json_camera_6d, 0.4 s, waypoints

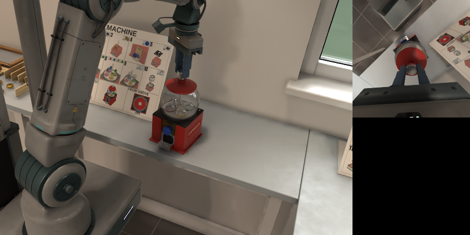R 18 -138 1046, -8 83 56, -52 -51 68, 27. Base. Camera 718, 7 -83 -56
{"arm": {"position": [0.018, -0.138, 1.046], "rotation": [-0.849, 0.240, -0.470, -0.522, -0.509, 0.684], "gripper": 0.027}, "base": [0.000, 0.000, 0.000]}

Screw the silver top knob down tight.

{"arm": {"position": [0.018, -0.138, 1.046], "rotation": [-0.927, -0.263, 0.269, 0.369, -0.490, 0.790], "gripper": 0.000}, "base": [0.000, 0.000, 0.000]}
